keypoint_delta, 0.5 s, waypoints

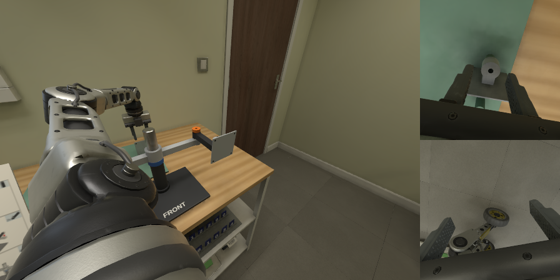R 336 507 -465, 0 100 0, -42 0 -91, 110. L -344 334 621, -5 99 9, 85 0 53, 48. Base. Head 55 30. Camera 1224, 0 50 87, 100 0 0

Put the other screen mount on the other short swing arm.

R500500500 L502546503498500500499499499 B500500500
